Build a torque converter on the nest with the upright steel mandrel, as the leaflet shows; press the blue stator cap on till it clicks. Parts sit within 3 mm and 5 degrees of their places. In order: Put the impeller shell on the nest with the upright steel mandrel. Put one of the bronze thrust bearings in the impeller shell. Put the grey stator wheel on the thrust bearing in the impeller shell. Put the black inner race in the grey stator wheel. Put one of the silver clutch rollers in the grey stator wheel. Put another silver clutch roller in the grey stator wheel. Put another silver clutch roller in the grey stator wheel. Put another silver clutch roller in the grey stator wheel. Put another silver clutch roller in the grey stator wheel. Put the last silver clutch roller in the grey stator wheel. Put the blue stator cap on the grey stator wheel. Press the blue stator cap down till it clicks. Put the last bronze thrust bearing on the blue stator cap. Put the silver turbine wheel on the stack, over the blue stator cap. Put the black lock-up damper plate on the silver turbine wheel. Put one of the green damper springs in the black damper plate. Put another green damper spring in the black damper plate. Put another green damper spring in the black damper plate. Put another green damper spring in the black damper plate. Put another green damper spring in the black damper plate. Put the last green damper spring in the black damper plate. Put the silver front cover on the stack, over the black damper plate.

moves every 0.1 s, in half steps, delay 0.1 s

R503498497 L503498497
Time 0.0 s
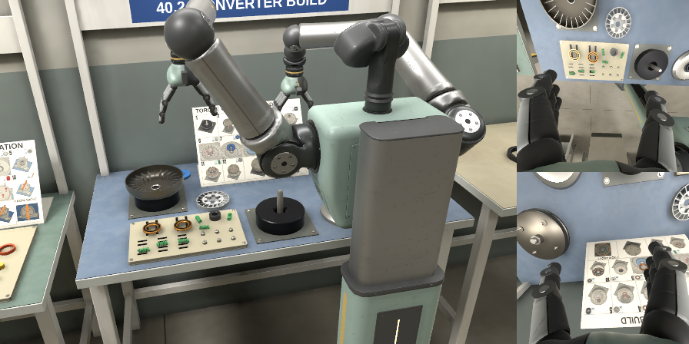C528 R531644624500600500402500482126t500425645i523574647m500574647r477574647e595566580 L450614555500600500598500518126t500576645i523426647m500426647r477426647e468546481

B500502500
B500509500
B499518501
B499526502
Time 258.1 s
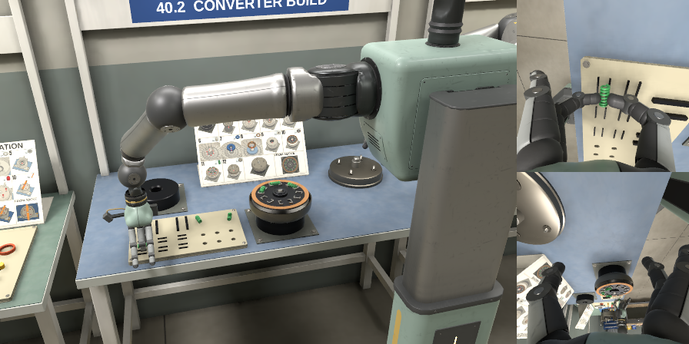C528 R596664587467594491521498402119t500431645i523603629m500567647r477603629e689569587 L414702519502600494479506597007t500515629i523414642m500490631r477409638e453585480

L510398499503524500500i500497498r500504502
L520396504503528500500
L545414510501530499500
L571434521501532499500r500504502
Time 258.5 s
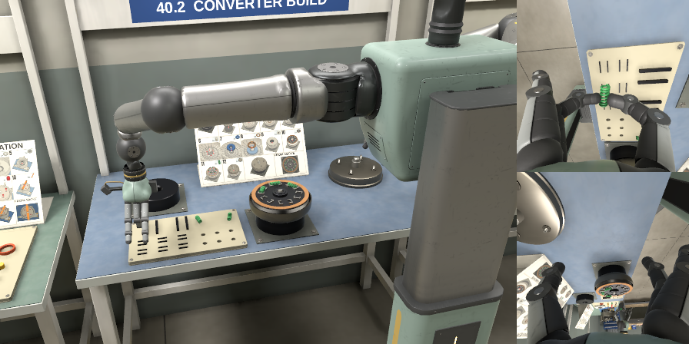C528 R596663586467594491521498402119t500431645i523603629m500567647r477603629e689569587 L419679520500600496501504600007t500515629i523415643m500490631r477414641e455580465

L591460528501532499500r500505503
L601484533501528499500
L602496531501526499500t500495497r500504502
L606500533503526497500
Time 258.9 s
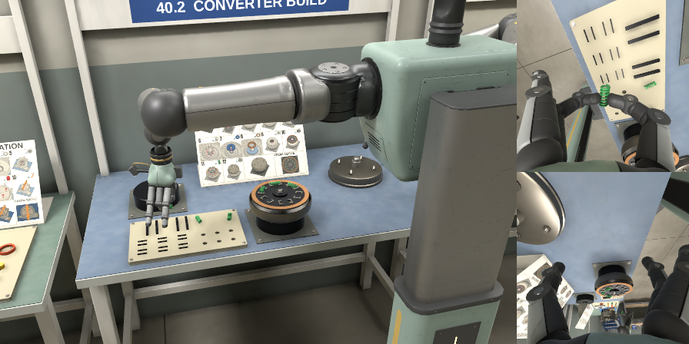C528 R596664586467594491521498402119t500431645i523603629m500567647r477603629e689569587 L439674527499600498523502597007t500515629i523415642m500490631r477419644e455580462

L605500531503526497500
L605498531501526499500
L603498533503524497500
L605498531503524497500r500501500
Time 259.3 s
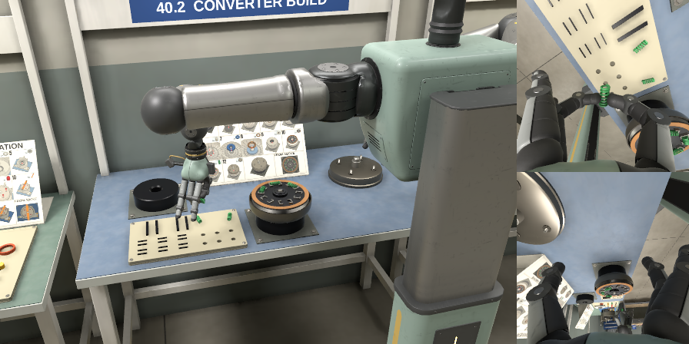C528 R596663586467594491521498402119t500431645i523603629m500567647r477603629e689569587 L459674534500600499539501592007t500515629i523415642m500490631r477420645e455580465

L605498531503526497500
L602498531503526497500
Re497500500 L603500533503526497500e497494576
L605498534501526499500e500490589
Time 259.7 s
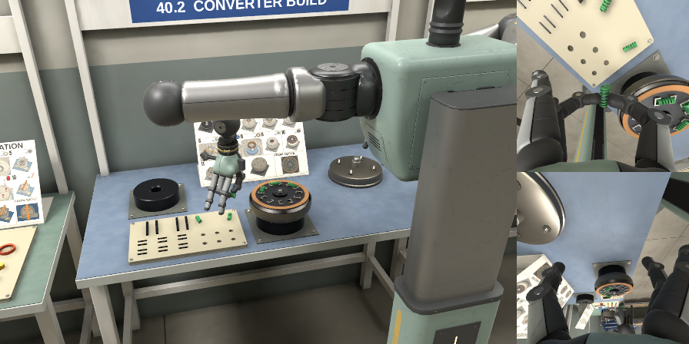C528 R596664586467594491521498402119t500431645i523603629m500567647r477603629e689569587 L482674541501600501556499583007t500515629i523415642m500490631r477422645e453580475

L601496533501524499500e504492594
L595502527503522497500e510498588
L569514519503520497500
L535522509500514497500
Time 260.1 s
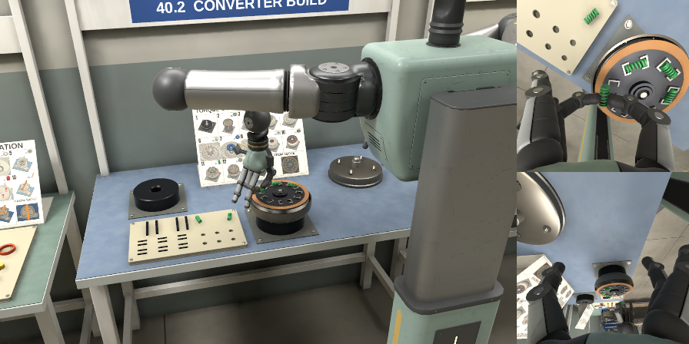C528 R596664587467594491521498402119t500431645i523603629m500567647r477603629e688569587 L504676548502600502571497570007t500515629i523415642m500490631r477422645e455579497

L515516502500508497500
hold
hold
hold
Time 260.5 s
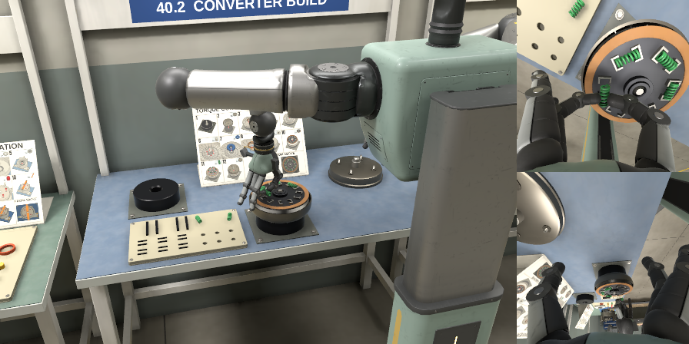C528 R596663586467594491521498402119t500431645i523603629m500567647r477603629e689569587 L505678548503600502574496567007t500515629i523415642m500490631r477422645e455579499

hold
hold
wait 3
L500498497
hold
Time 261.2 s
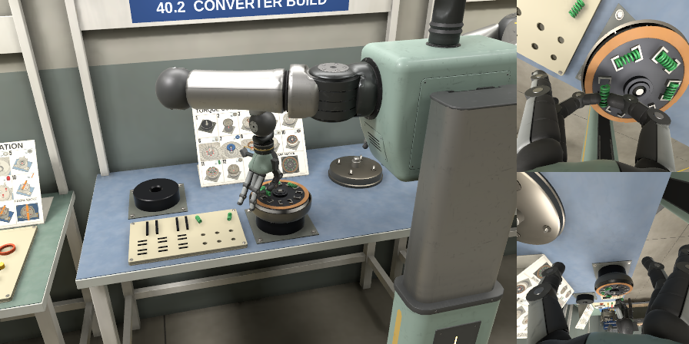C528 R596664586467594491521498402119t500431645i523603629m500567647r477603629e689569587 L505678549504600502574496568007t500515629i523414642m500490631r477422645e455579499

hold
hold
L501504499493500495500
L504510499486500488500
L504512499485500487500
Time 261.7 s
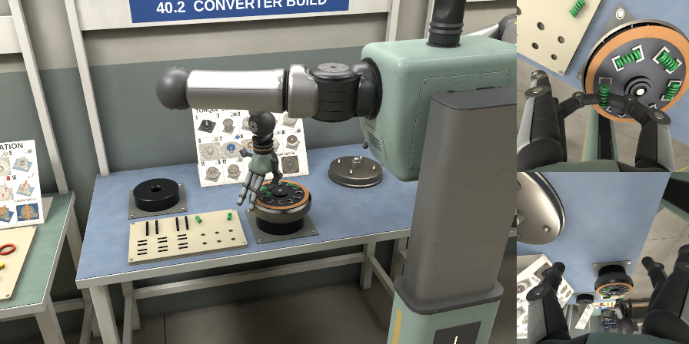C528 R596663586467594491521498402119t500431645i523603629m500567647r477603629e689569587 L505678548505600500574496568007t500515629i523414642m500490631r477422645e455580499

L501510499491500490500
L501508499495500494500
L500506497
L500504500
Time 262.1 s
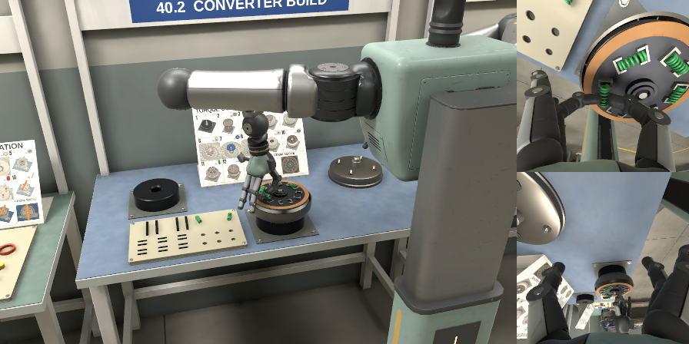C528 R596664587467594491521498402119t500431645i523603629m500567647r477603629e689569587 L505681548513599492573496568007t500515629i523414642m500490631r477422645e456581501

L499502501503500503500
L500502500507500507500
L503504497512500510500
L504504496514500512500
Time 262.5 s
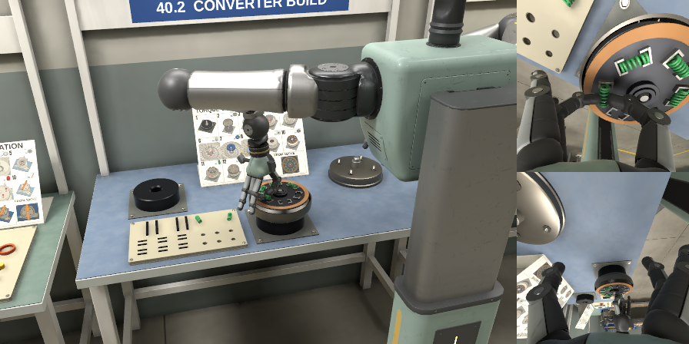C528 R596664586467594491521498402119t500431645i523603629m500567647r477603629e689569587 L505682549510599494574496568007t500515629i523414642m500490631r477422645e456581501

L504504496512500510500
L503502497507500507500
hold
hold
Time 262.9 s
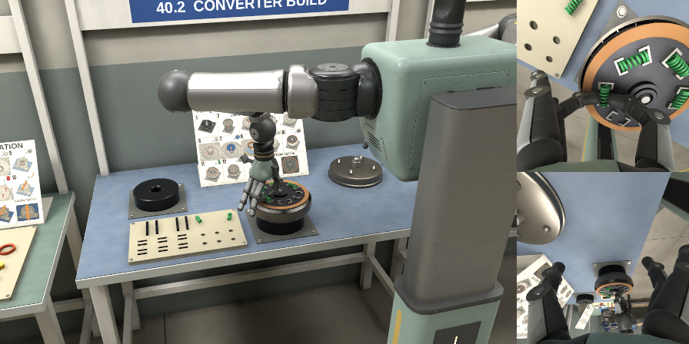C528 R596663586467594491521498402119t500431645i523603629m500567647r477603629e689569587 L505683549503600502574496567007t500515629i523414642m500490631r477422645e456582500

Lt500496498i500498499m500506497r500501500
L500496497t500499499i500499500m500502499r500501500
Lt500501500m500499500r500499500
L501492499i500501500r500499500
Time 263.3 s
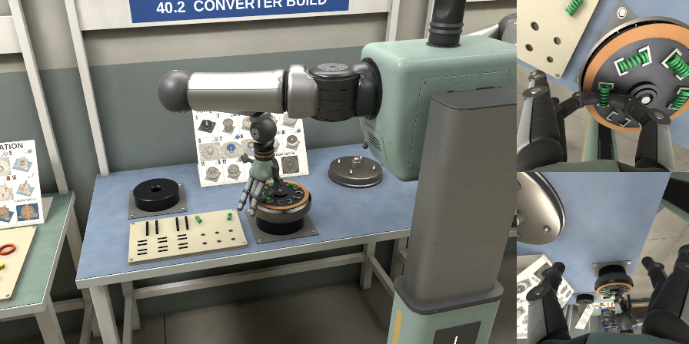C528 R596664587467594491521498402119t500431645i523603629m500567647r477603629e689569587 L505683549503600502574497567008t500515629i523414642m500490631r477423645e456582501

L501482499500502500500t500501500m500499500
L497470500500504500500t500502500i500498499m500498500r500499499
L477464505499506501500t500505500i500490494m500494500r500489494
L449468509497508503500i500485490m500493500r500484491
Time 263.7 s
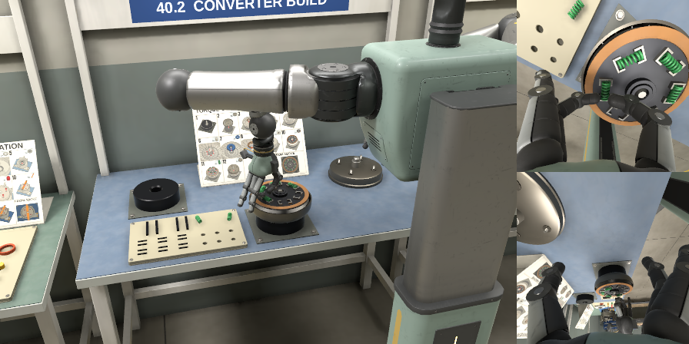C528 R596664586467594491521498402119t500431645i523603629m500567647r477603629e689569587 L503678549502600502576497565012t500517629i523415643m500487631r477419643e455580498

L424484512497510503500t500502500i500489493m500495500r500484490
L409500516497510503500i500488491r500487491
L402506517497510503500i500492493r500491493e495494483
L403508516498508504500i500493494r500494495e498496491
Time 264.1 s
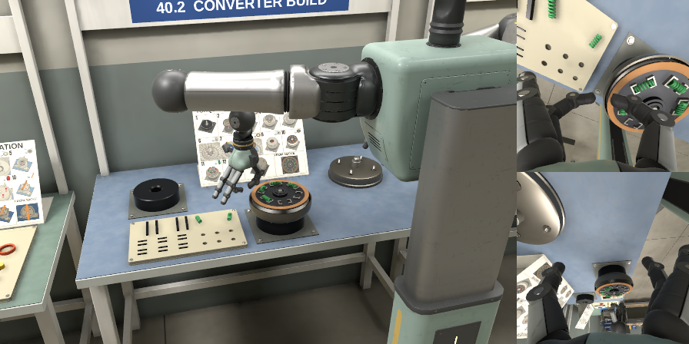C528 R596664586467594491521498402119t500431645i523603629m500567647r477603629e689569587 L487677552501600500580499560019t500520629i523402634m500482631r477402633e454579493

L406506516498508504500e497498497
L404508517498510504500r500498498
L407514517498510504500r500497497
L413526515497510506500
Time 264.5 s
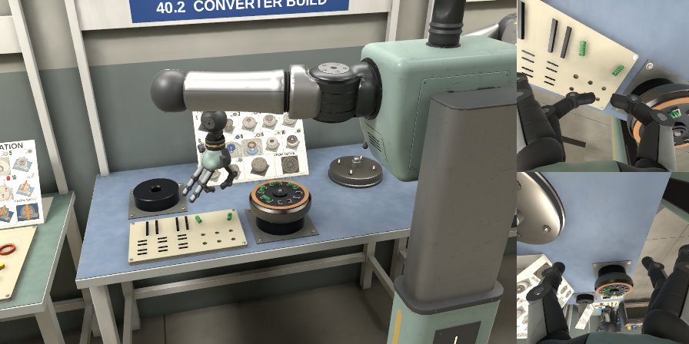C528 R596664586467594491521498402119t500431645i523603629m500567647r477603629e689569587 L465679556499600498584502554019t500520629i523398629m500482631r477400631e454578491

L432544511498512507500
L449562509498512507500
L474560505498508504500
L493548501500506503500
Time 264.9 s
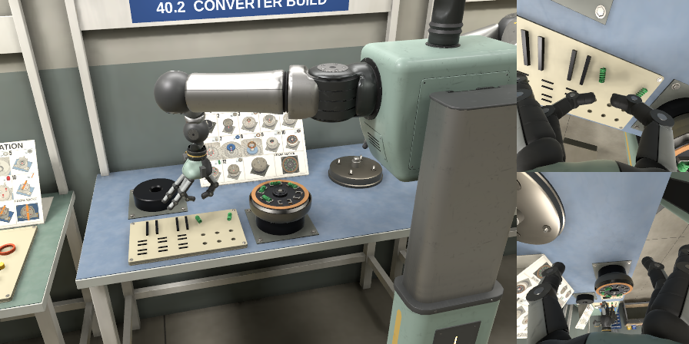C528 R596664587467594491521498402119t500431645i523603629m500567647r477603629e689569587 L450692559495600496588506547019t500520629i523397629m500482631r477400631e455582499

L501524499
L502506496
hold
hold
